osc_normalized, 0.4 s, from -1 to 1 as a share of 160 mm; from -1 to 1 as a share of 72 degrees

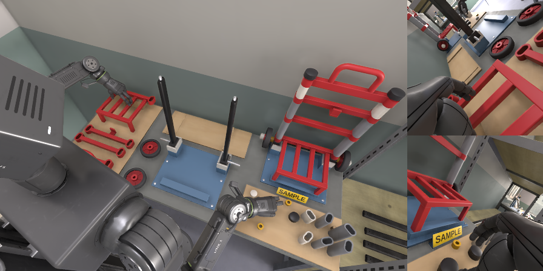R 402 -393 102, 40 -15 -90, 50 -79 35, 43, tips 13 11 105, 20 67 106, 6 67 105, -8 34 55, -18 33 50. L 471 405 116, 6 1 -100, -19 98 0, 81, tips 12 10 103, 20 -89 104, 5 -89 105, -8 -34 56, -18 -33 50. Base. Camera 71 -330 890, 47 31 -83, 54 -84 0

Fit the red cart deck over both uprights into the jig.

[0.000, 0.000, 0.000, 0.000, 0.000, 0.000, -0.07, 0.000, 0.000, 0.000, 0.000, 0.000, 0.000, 0.000, 0.000, 0.000, 0.000, 0.000, 0.000, 0.000, 0.000, 0.000, 0.005, -0.004, -0.110, 0.000, 0.000, 0.000, -1.00, 0.000, 0.000, 0.000, 0.000, 0.000, 0.000, 0.000, 0.000, 0.000, 0.000, 0.000, 0.000, 0.000, 0.000, 0.000, 0.000, 0.000, 0.000]
